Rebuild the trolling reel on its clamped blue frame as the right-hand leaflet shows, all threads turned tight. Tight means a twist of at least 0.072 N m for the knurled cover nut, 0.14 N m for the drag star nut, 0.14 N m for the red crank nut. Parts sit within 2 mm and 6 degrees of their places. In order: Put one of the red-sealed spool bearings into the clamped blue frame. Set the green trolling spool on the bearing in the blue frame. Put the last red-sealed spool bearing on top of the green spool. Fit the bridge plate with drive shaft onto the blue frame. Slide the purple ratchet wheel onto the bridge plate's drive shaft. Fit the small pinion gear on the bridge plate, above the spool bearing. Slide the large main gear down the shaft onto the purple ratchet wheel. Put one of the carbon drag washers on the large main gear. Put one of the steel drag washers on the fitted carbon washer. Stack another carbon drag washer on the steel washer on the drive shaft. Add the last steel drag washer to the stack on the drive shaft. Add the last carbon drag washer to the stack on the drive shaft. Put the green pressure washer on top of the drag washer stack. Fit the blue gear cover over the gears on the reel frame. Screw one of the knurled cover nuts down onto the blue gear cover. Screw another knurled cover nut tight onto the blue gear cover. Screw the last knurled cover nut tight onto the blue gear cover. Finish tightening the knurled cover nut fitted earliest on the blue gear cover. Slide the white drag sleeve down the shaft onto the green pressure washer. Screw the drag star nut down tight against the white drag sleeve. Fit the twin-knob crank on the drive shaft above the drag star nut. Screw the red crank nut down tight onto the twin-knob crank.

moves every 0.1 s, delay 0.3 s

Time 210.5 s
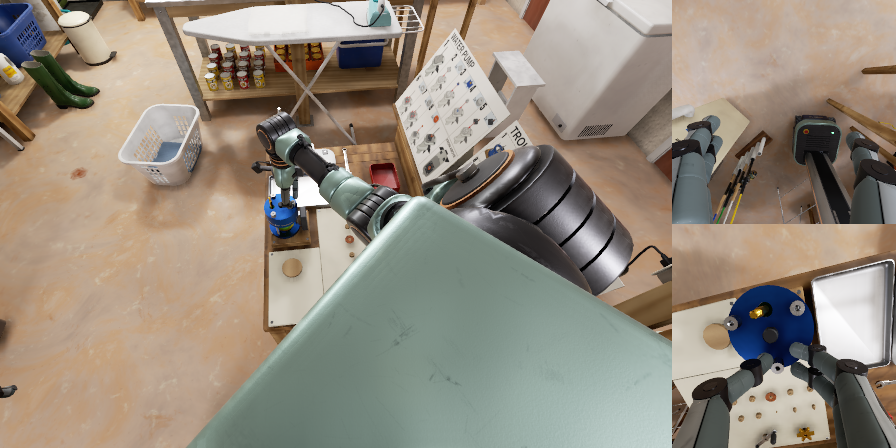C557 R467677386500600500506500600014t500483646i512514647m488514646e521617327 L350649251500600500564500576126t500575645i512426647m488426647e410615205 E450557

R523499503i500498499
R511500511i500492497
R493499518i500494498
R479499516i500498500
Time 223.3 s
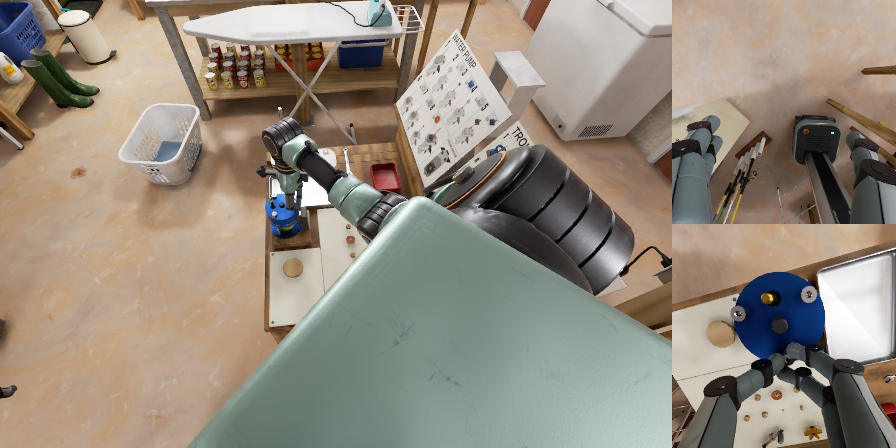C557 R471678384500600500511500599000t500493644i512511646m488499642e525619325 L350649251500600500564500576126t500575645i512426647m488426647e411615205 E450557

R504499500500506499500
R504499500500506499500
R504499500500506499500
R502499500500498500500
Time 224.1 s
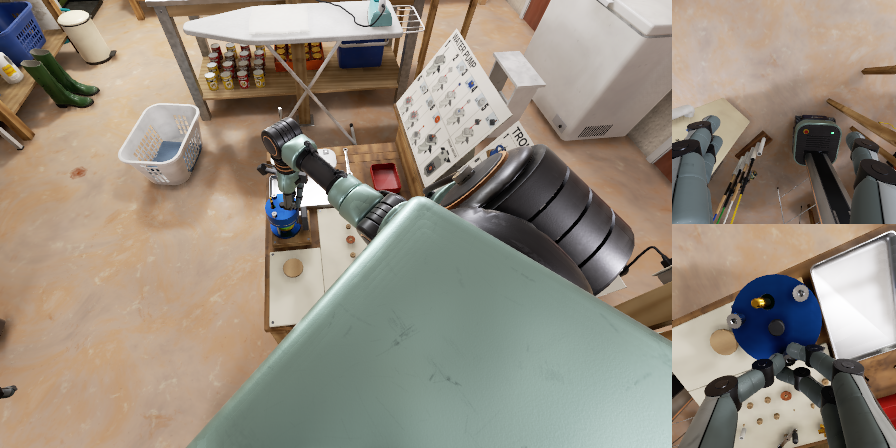C557 R470678384500600499520501598000t500493644i512511646m488498642e525619325 L350649250500600500564500576126t500575645i512426647m488426647e411615205 E450557

Rt500517491i500483493m500496498
Rt500508495i500490496m500503501
Rt500495500i500501499m500514504
Rt500489501i500505500m500516504
Rt500489502i500506500m500517504
R502499499m500514503
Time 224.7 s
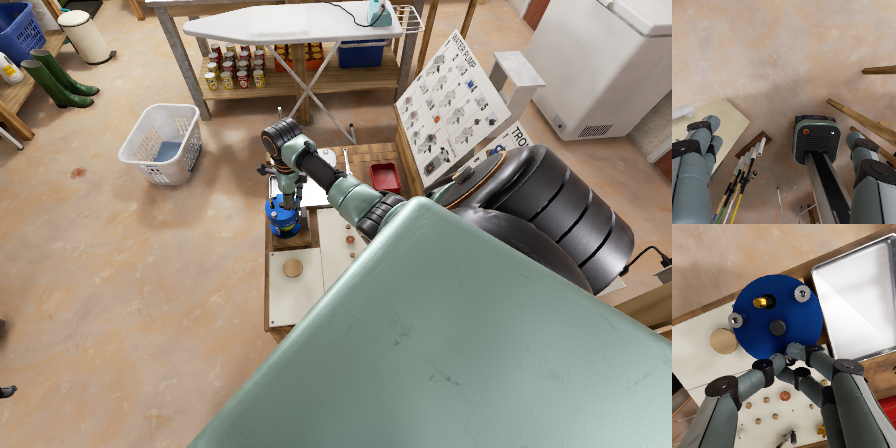C557 R470678384499600499520501598000t500492644i512512646m488500642e525619325 L350649250500600500564500576126t500575645i512426647m488426647e410615205 E450557

Rt500498501i500504501m500506502
Ri500501500
R500498499m500499500
R500495499i500499500
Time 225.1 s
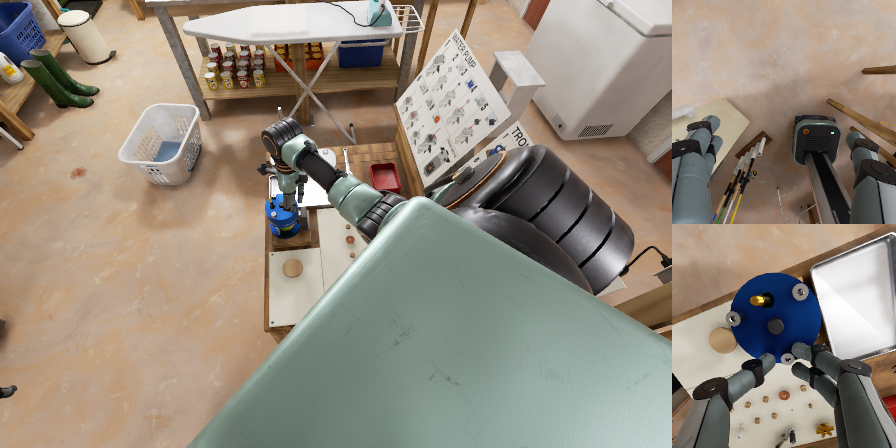C557 R470678384500600499520501598018t500482646i512517647m488518647e524619325 L350649250500600500564500576126t500575645i512426647m488426647e410615205 E450557

R500492499
R501490499
R502492499
R501495499
hold
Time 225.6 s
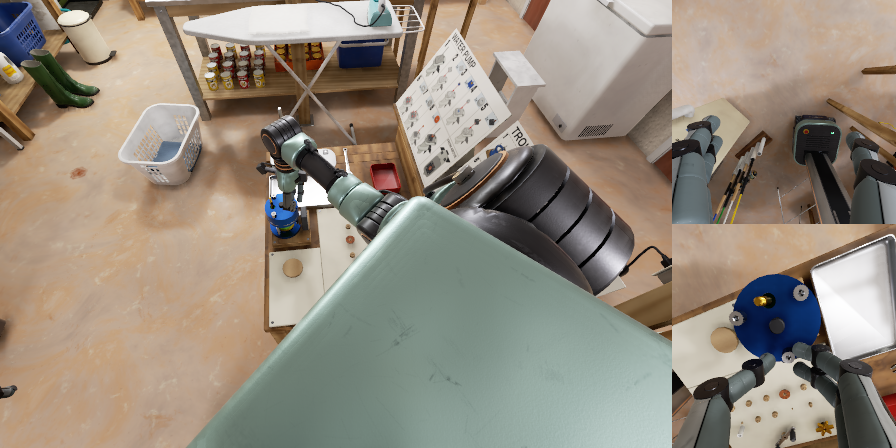C557 R470676384500600499520501598017t500482646i512517647m488517647e525619326 L350649250500600500564500576126t500575645i512426647m488426647e410615205 E450557

hold
hold
R502497500500488500500
R502497501500476500500
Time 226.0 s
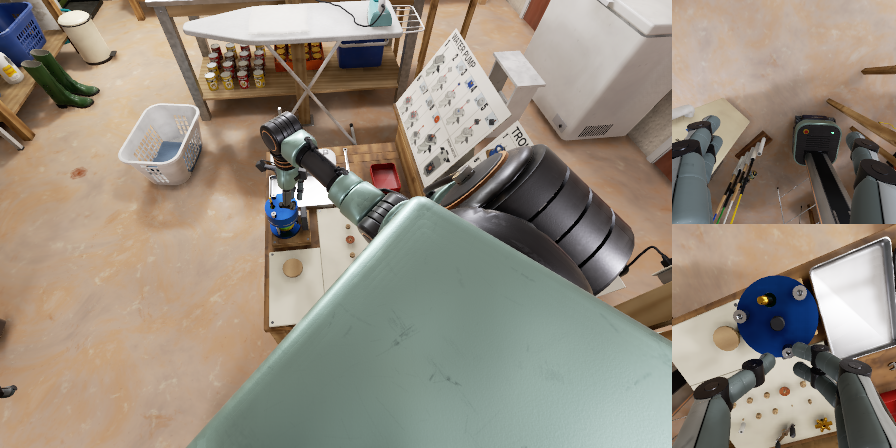C557 R470675384500600499520501598017t500482646i512517647m488517647e525619326 L350649251500600500564500576126t500575645i512426647m488426647e410615205 E450557

R503497502501470500500
R503498502501469500500
R503499501500470500500
R502500501500472500500
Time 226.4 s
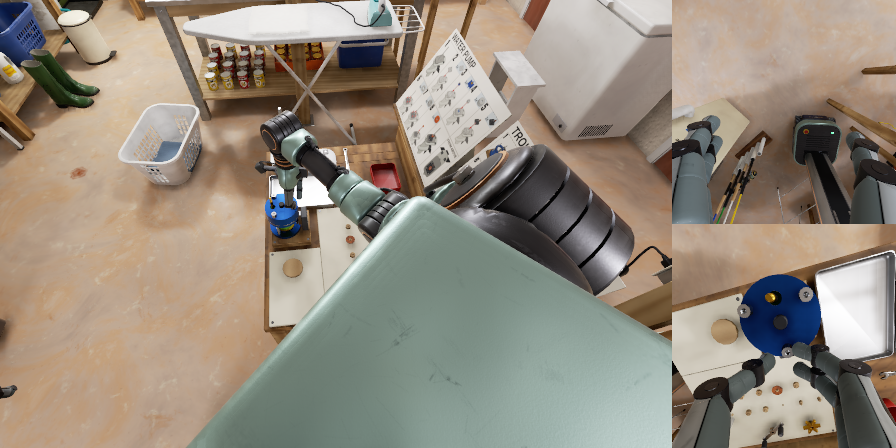C557 R471674385500600499498501600017t500482646i512517647m488517647e525618326 L350649251500600500564500576126t500575645i512426647m488426647e410615205 E450557

R502500501500482500500
hold
hold
hold
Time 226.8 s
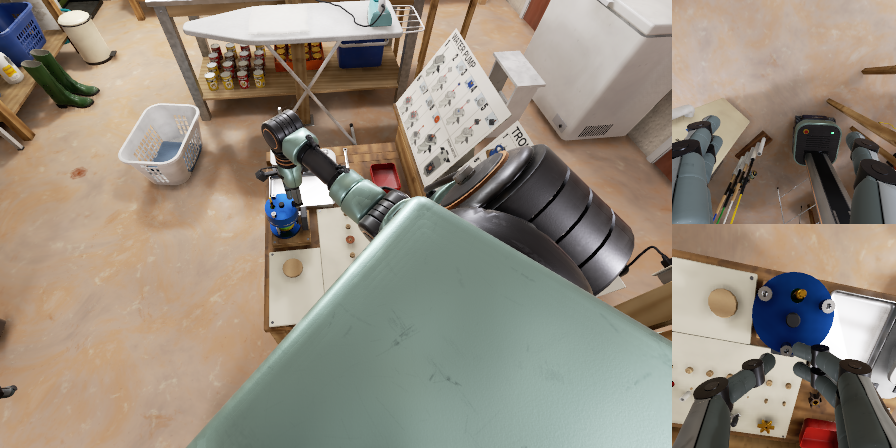C557 R471674385500600500458500591017t500482646i512517647m488517647e525618327 L350649250500600500564500576126t500575645i512426647m488426647e410615205 E450557

R501502499
R501506499
R501507498501500500500
R501506499
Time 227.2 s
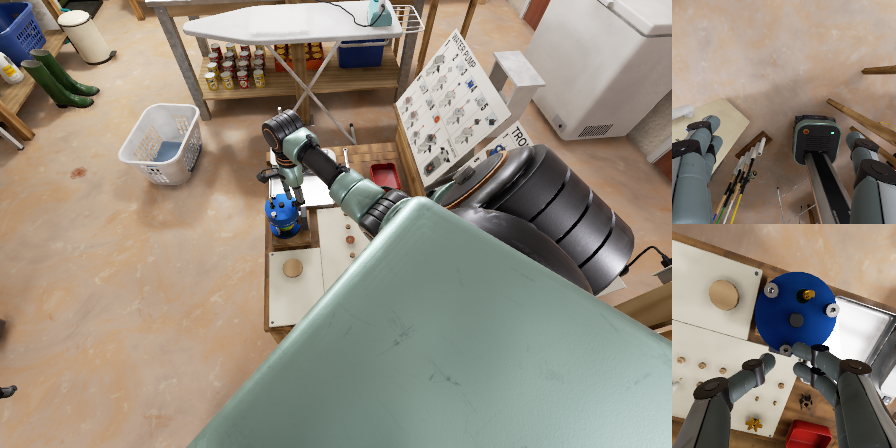C557 R471675386500600500456500590017t500482646i512517647m488517647e525618327 L350649250500600500564500576126t500575645i512426647m488426647e410615205 E450557

R501503499
R501501499
hold
hold
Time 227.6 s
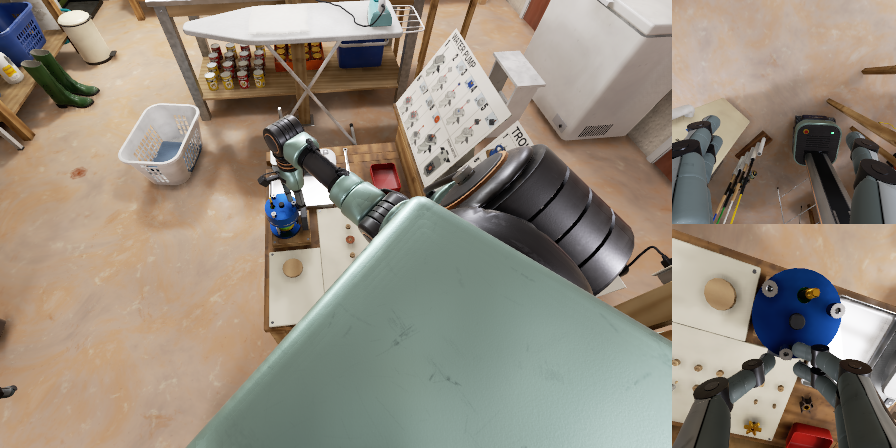C557 R472677386500600500456500590017t500482646i512517647m488517647e525619326 L350649250500600500564500576126t500575645i512426647m488426647e410615205 E450557

hold
R500500498t500506500i500495500m500494500
hold
Rt500506500i500495500m500494500
Rt500506500i500500499m500494500
Rt500506499i500500499m500494499
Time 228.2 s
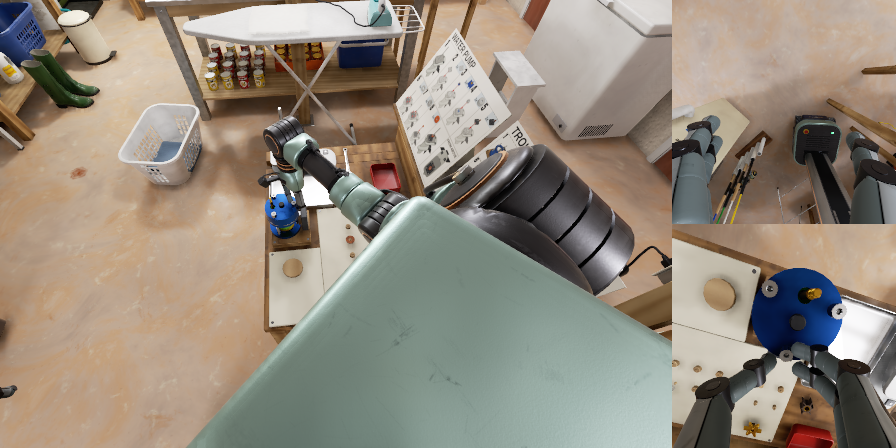C557 R471678385500600501456500590009t500487646i512514647m488512647e525619326 L350649250500600500564500576126t500575645i512426647m488426647e410615205 E450557

Rt500507499m500494499
Rt500506497i500494498m500497498
Rt500514493i500487496m500492496
R499499500500502501500t500521488i500481493m500488493
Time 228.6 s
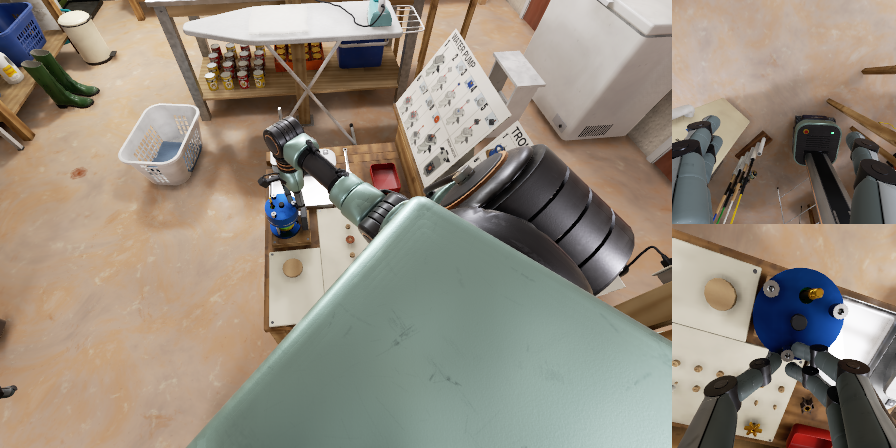C557 R472678385500600500456500590005t500490647i512516647m488506646e525619326 L350649251500600500564500576126t500575645i512426647m488426647e410615205 E450557

R499499499500507501500t500523487i500481492m500488494
R499499499500513501500t500522487m500492496
R500499499500498500500
hold
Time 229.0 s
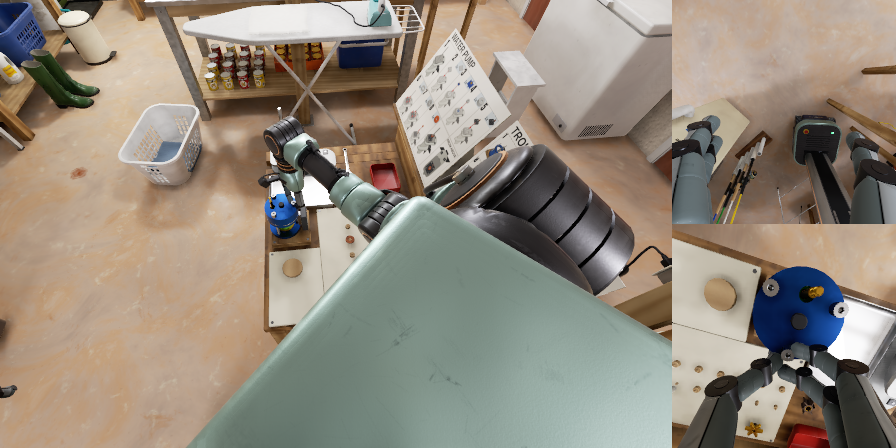C557 R472678385500600500459500591000t500491646i512515647m488498642e525619326 L350649251500600500564500576126t500575645i512426647m488426647e410615205 E450557

Ri500480492
hold
hold
Rt500513493i500487495m500496498
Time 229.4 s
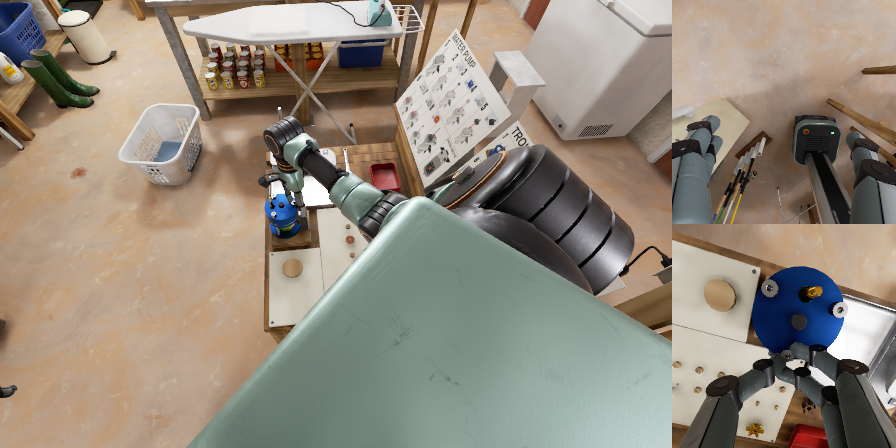C557 R472678385500600500457500590000t500494644i512514646m488498642e525619326 L350649251500600500564500576126t500575645i512426647m488426647e410615205 E450557

Rt500504499i500496499m500499500
Rt500499500i500501500m500501500
Rt500498500i500502500m500502500
Rt500497499i500503500m500503500
Rt500495500i500504500m500506501
Rt500493500i500506500m500512503
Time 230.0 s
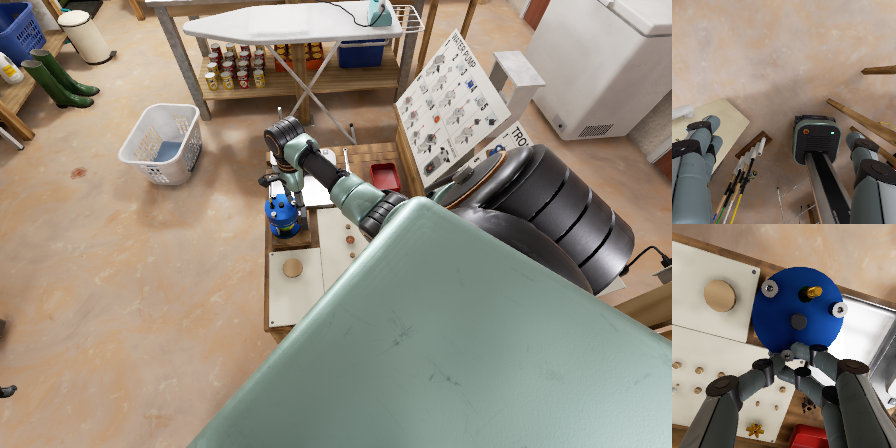C557 R472678385500600500457500591000t500492645i512516647m488499642e525619326 L350649251500600500564500576126t500575645i512426647m488426647e410615205 E450557

Rt500494501i500506500m500513504
Ri500505500m500510503
Rt500498501m500507502
hold
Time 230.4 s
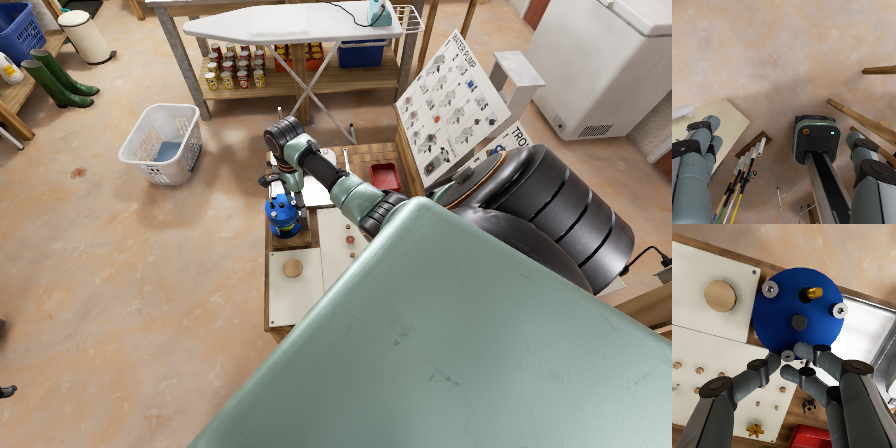C557 R472678385500600500457500590011t500486645i512520646m488507644e525619326 L350649251500600500564500576126t500575645i512426647m488426647e410615205 E450557

R501499500500499500500t500499500
hold
R501499500500499500500
R501499500500499500500i500499500
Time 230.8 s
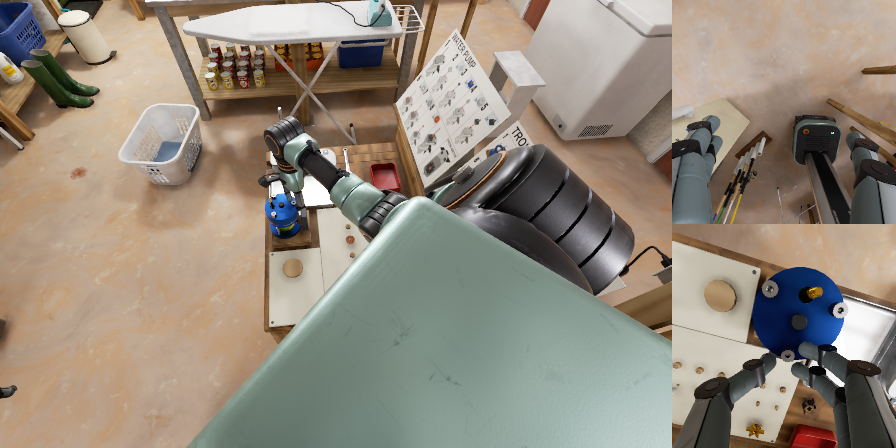C557 R472678385500600500457500590019t500483646i512524646m488515646e525619326 L350649250500600500564500576126t500575645i512426647m488426647e410615205 E450557

hold
Ri500498500
hold
hold
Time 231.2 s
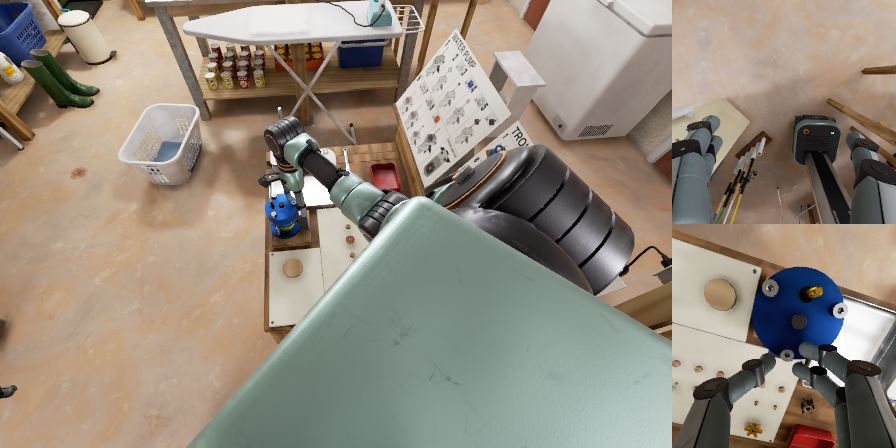C557 R472678386500600500456500590020t500483645i512523646m488516646e525618326 L350649250500600500564500576126t500575645i512426647m488426647e410615205 E450557

R500498499t500505500i500496500m500496500
Ri500496500
Rt500505500i500496500m500495500
R500499499t500505500i500496500m500495500
Rt500505500i500496500m500495500
Rt500505500i500496500m500495500
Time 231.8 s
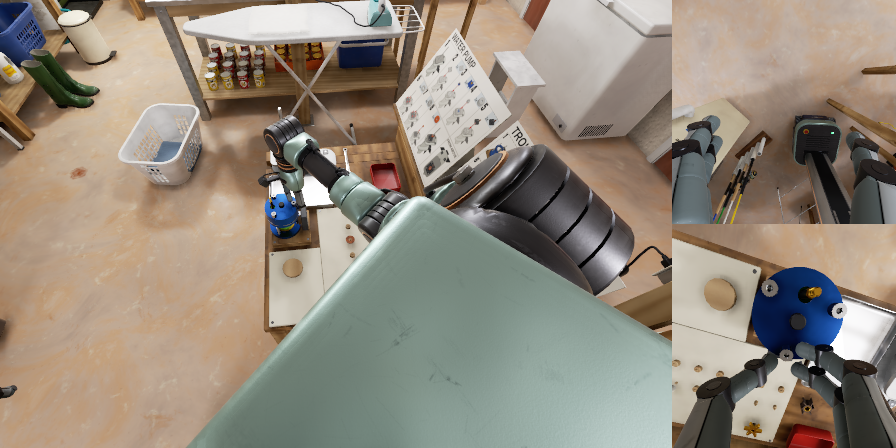C557 R472678386500600500456500590012t500487645i512519646m488513646e525618326 L350649250500600500564500576126t500575645i512426647m488426647e410615205 E450557

Rt500500499i500496500m500495500
Rt500499499i500498500
R501499499500501500500t500509496i500494498m500495498
R501499498500508500500t500516493i500490496m500492495
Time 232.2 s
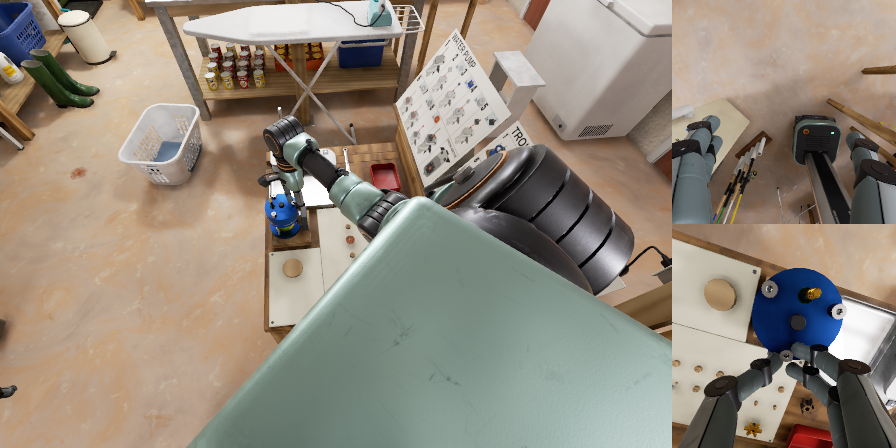C557 R471678386500600500456500590003t500491646i512515647m488507647e525618326 L350649251500600500564500576126t500575645i512426647m488426647e410615205 E450557

R501499498500515501500t500512496i500493497m500496497
R500499498501519501500t500509496i500492497
R500499499501519500500t500510495i500490496m500497498
R500499499500519500500t500509496i500491497m500497499
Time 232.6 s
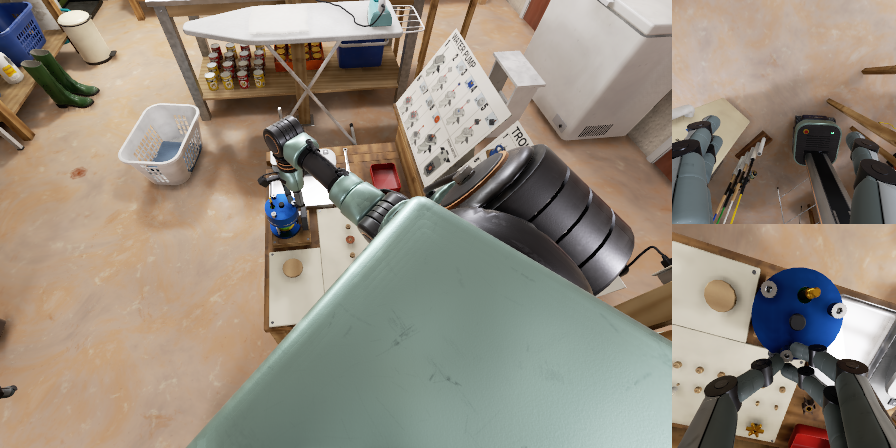C557 R472678385500600500463500593000t500493645i512514647m488502644e525619326 L350649250500600500564500576126t500575645i512426647m488426647e410615205 E450557

R500499499500519500500i500491496
R500499499500519500500t500511495i500489496m500495498
R499499498500519500500t500514493i500487495m500494497
R498499498500519500500t500515492i500486494m500492496
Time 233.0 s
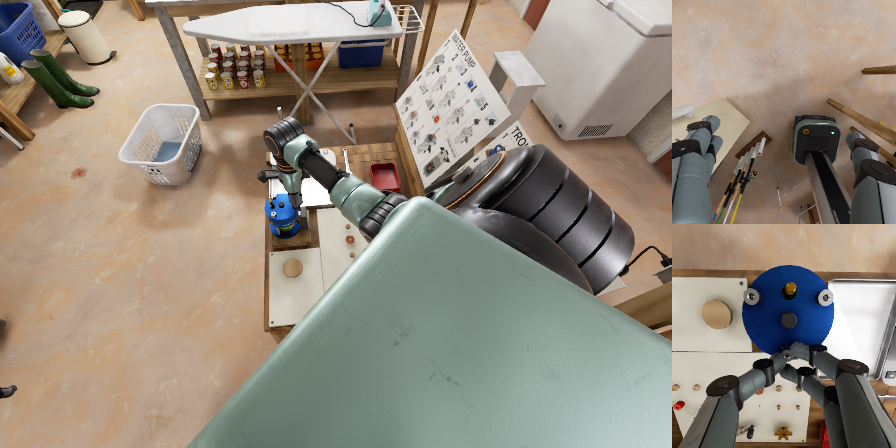C557 R472678385500600500493500600000t500493645i512515647m488502644e525619326 L350649251500600500564500576126t500575645i512426647m488426647e410615205 E450557

R498499499500519501500t500517491i500484493m500491495
R497499499500520501500t500518490i500482492m500490494
R497498499500519501500t500519489i500484493m500490495
R497498499500519500500
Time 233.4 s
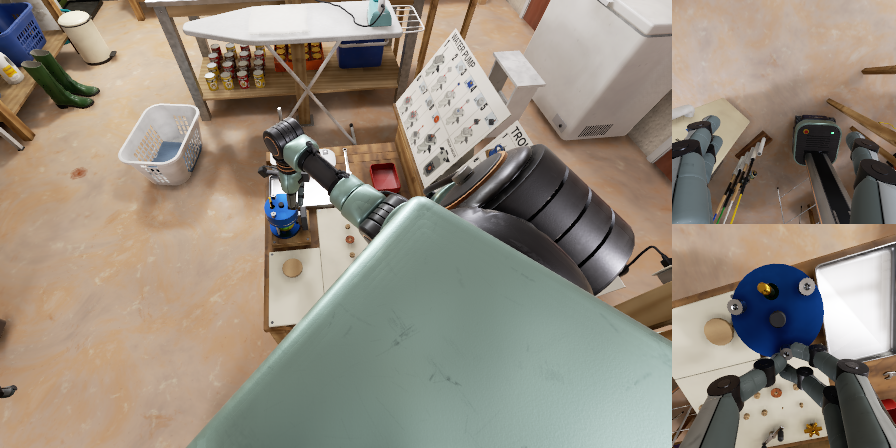C557 R471678384500600500517500599000t500494644i512514646m488501644e525619325 L350649251500600500564500576126t500575645i512426647m488426647e410615205 E450557

R497498499500518500500
R497498500500514501500
R497498500500510501500
R497498501501507501500
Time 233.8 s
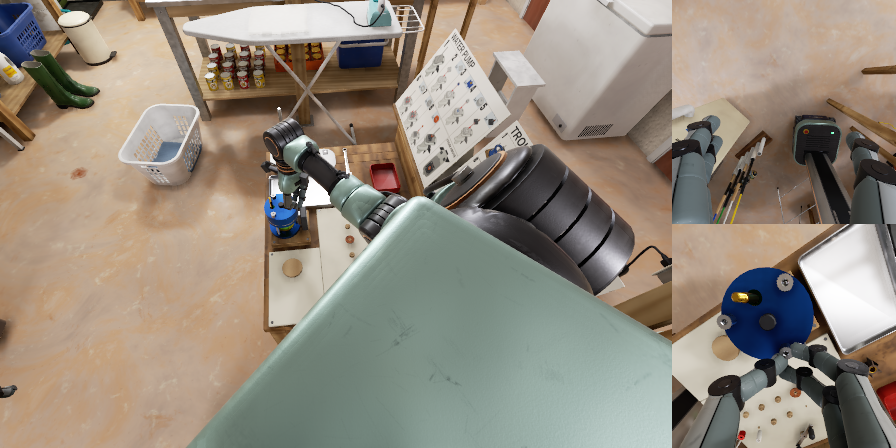C557 R471678384501600500546500589000t500495644i512514646m488501644e525619325 L350649251500600500564500576126t500575645i512426647m488426647e410615205 E450557

R497498501501506500500
R497498501500506500500
R497498501500506501500
hold
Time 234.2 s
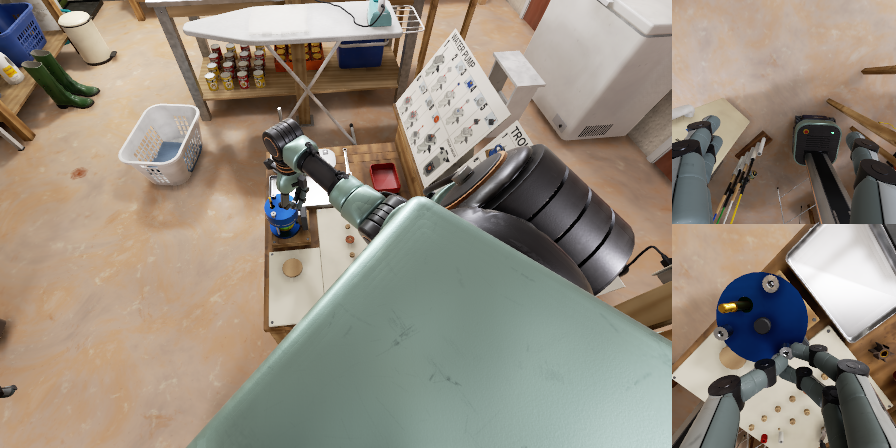C557 R471678384500600500557500582000t500495644i512514646m488500644e525619325 L349649251500600500564500576126t500575645i512426647m488426647e410615205 E450557

hold
R500499500500500500500
hold
hold
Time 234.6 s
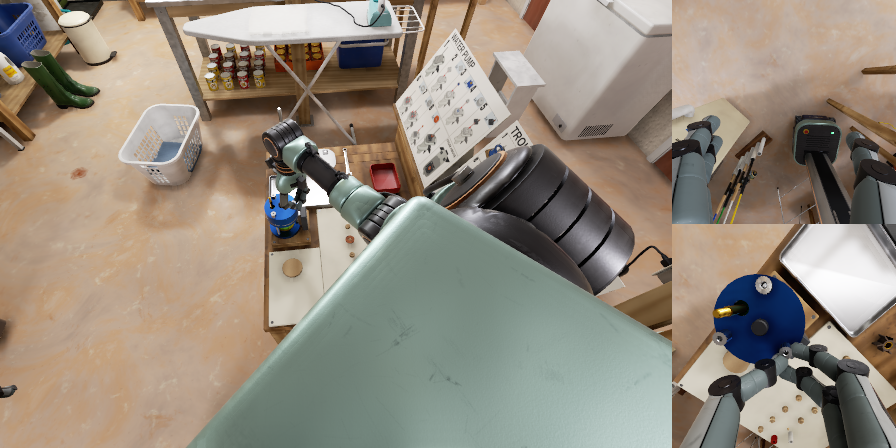C557 R471678384500600500561500579000t500496644i512514646m488501644e525619325 L349649251500600500564500576126t500575645i512426647m488426647e410615205 E450557

Ri500485494
hold
Rt500515491m500490495
Rt500506496i500491497m500497498
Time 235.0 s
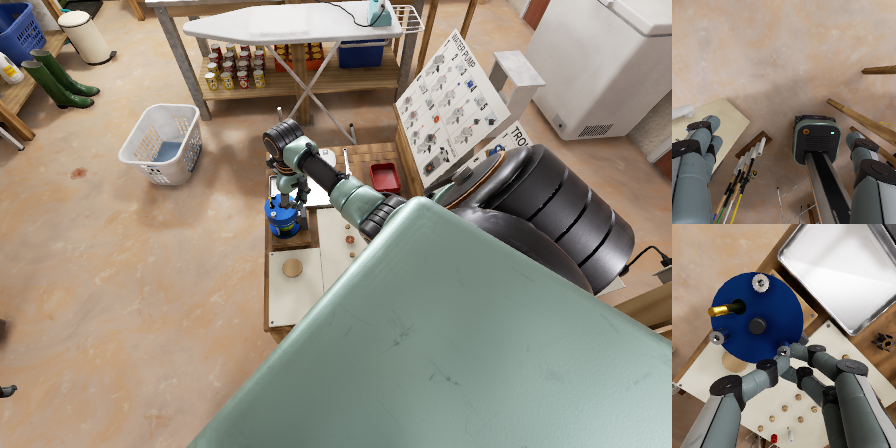C557 R472678384501600500562500579000t500498643i512512645m488501644e525619325 L350649251500600500564500576126t500575645i512426647m488426647e410615205 E450557

Rt500492500i500499500m500509501
Rt500484502i500504501m500515502
Rt500484502i500505501
Rt500487502m500509502
Rt500496501i500503501
Rt500499501
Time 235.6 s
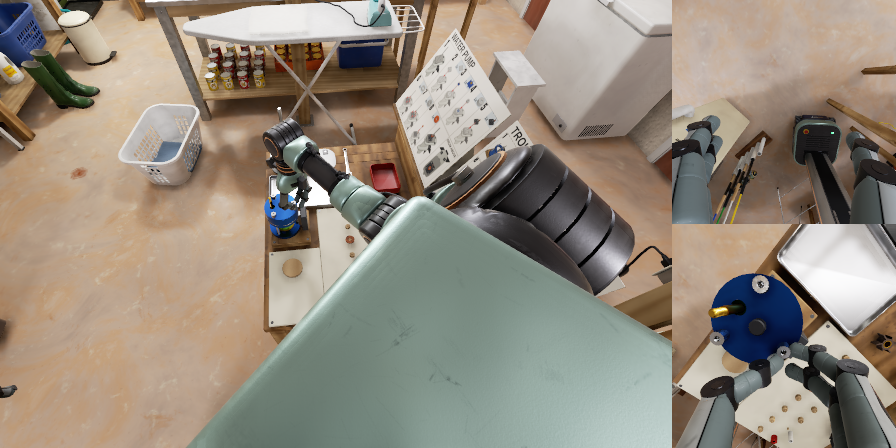C557 R471678384500600500561500579013t500485645i512515646m488513646e525619325 L350649251500600500564500576126t500575645i512426647m488426647e410615205 E450557

Rt500503499i500498499m500498499
R502500499t500506498i500495498m500495498
R501500499500495500500t500507497i500494498m500495498
R500499501500482501500t500505499m500496499
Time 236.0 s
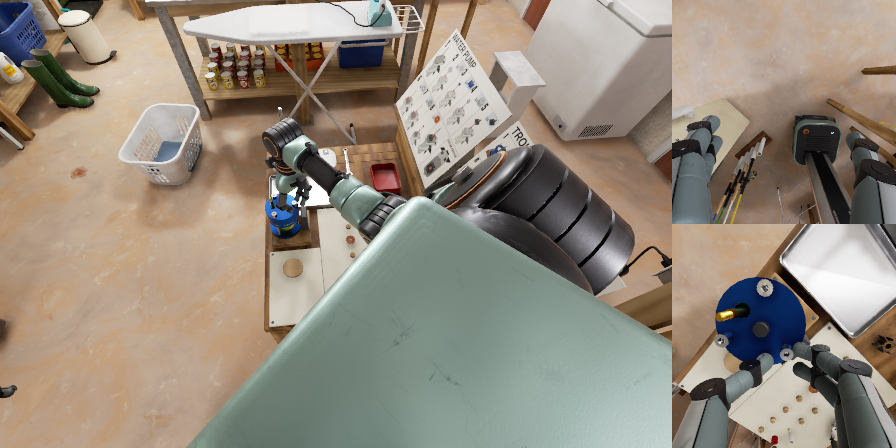C557 R471678384500600500561500579019t500481645i512517647m488516646e525619325 L350649251500600500564500576126t500575645i512426647m488426647e410615205 E450557

R499498502500469501500t500497502i500502501m500504502
R500498501500463500500
R501498500501461500500
R502498501501461500500
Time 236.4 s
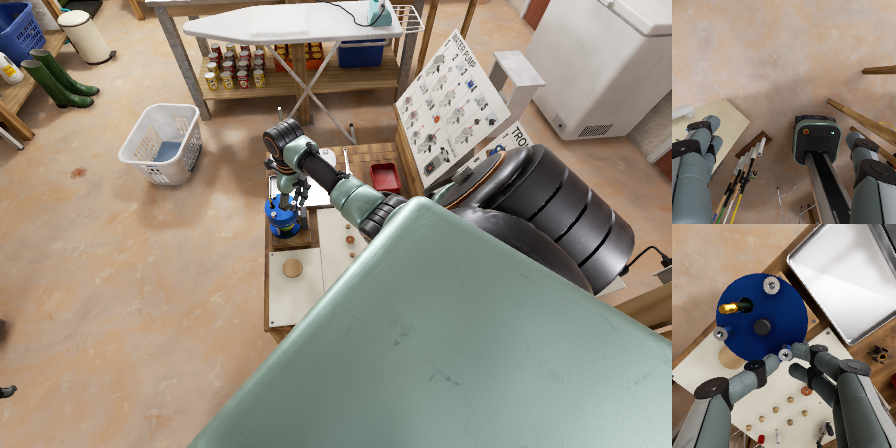C557 R471678384500600500541500591010t500486644i512515646m488512645e525619325 L350649250500600500564500576126t500575645i512426647m488426647e410615205 E450557

R502499501500461500500
R501499502500461500500
R501499501500466500500
R501499500500480500500
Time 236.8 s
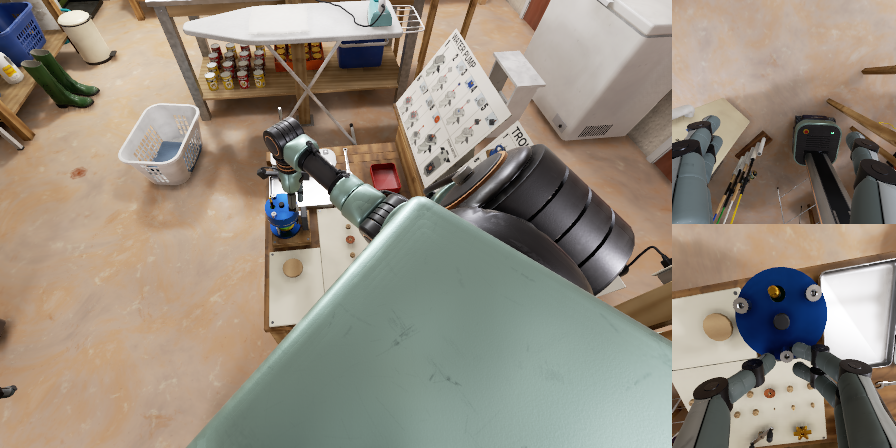C557 R471678385500600500486500599017t500482646i512517646m488516647e525619326 L350649251500600500564500576126t500575645i512426647m488426647e410615205 E450557

R501499499500493500500
hold
hold
Rt500505500i500495500m500494500
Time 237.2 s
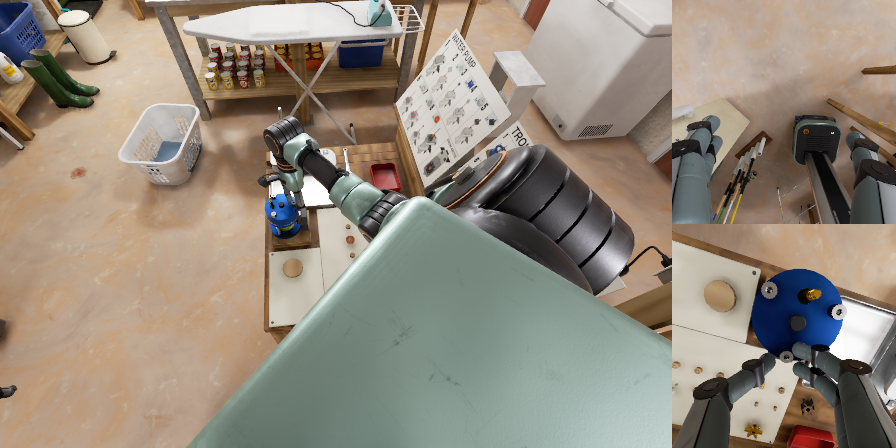C557 R471678385500600500455500590017t500482646i512517646m488517647e525619326 L350649250500600500564500576126t500575645i512426647m488426647e410615205 E450557

hold
Rt500505500i500495500m500494500
Rt500505500i500500499m500494500
Rt500505500i500501500m500494500
Rt500505500m500494500
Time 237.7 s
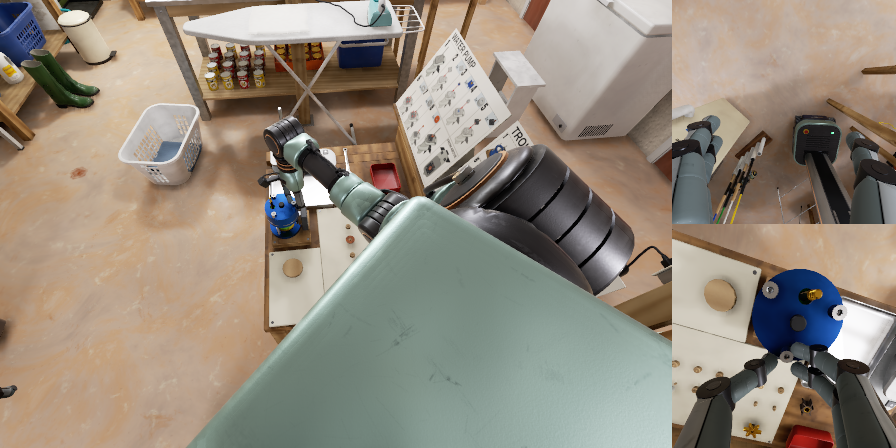C557 R471678385500600500456500590010t500486646i512514647m488512647e525619326 L350649250500600500564500576126t500575645i512426647m488426647e410615205 E450557

Rt500504498i500495498m500497498
Rt500511494i500487495m500492495
R500499500500501500500t500518489i500481492m500487492
R500499500500507500500t500519489i500481492m500488493
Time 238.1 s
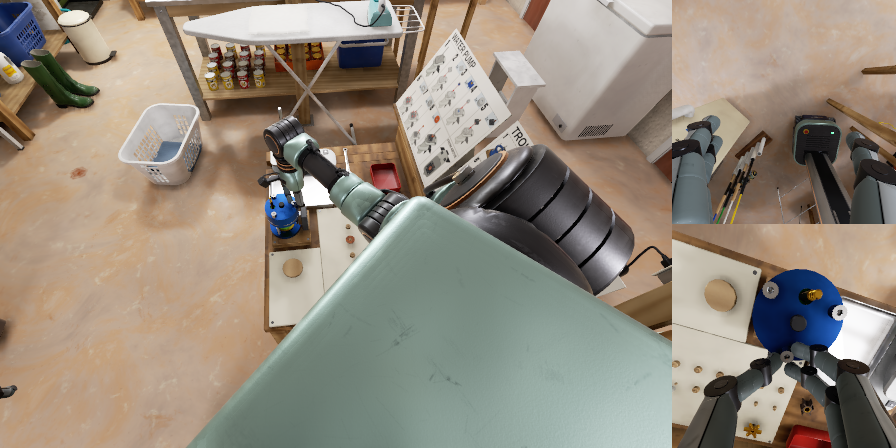C557 R471678385500600500456500590003t500491646i512516647m488506647e525619326 L350649251500600500564500576126t500575645i512426647m488426647e410615205 E450557

R500499499500513500500i500481492m500490495
R500498499501517500500
R500498499501517500500
R500498499500517500500
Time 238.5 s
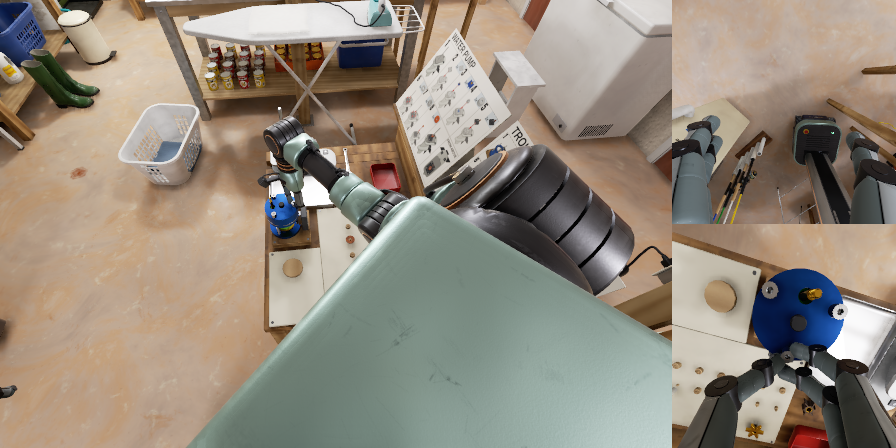C557 R471678385500600500464500593000t500493644i512514646m488499643e525619326 L350649251500600500564500576126t500575645i512426647m488426647e410615205 E450557

R500498499500517500500
R500498499500518500500
R500498499500517500500
R500498499500513500500
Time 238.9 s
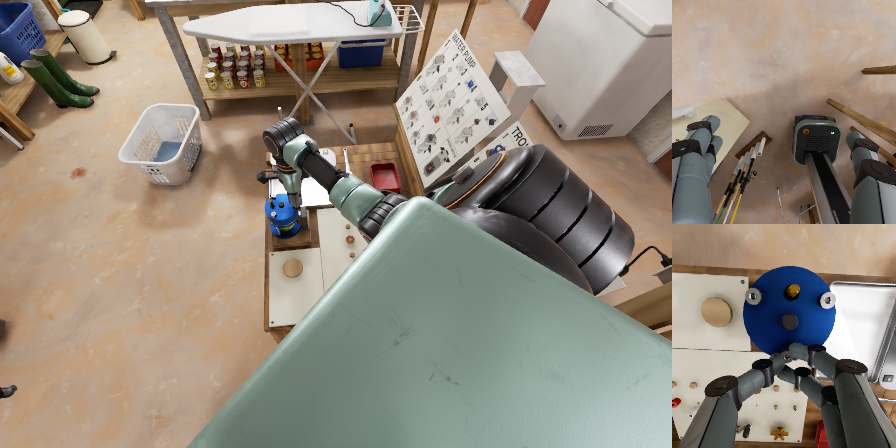C557 R471678385500600500485500599000t500493644i512513646m488499643e525619326 L350649251500600500564500576126t500575645i512426647m488426647e410615205 E450557

R500498499500508500500
R501499499500496500500
hold
hold
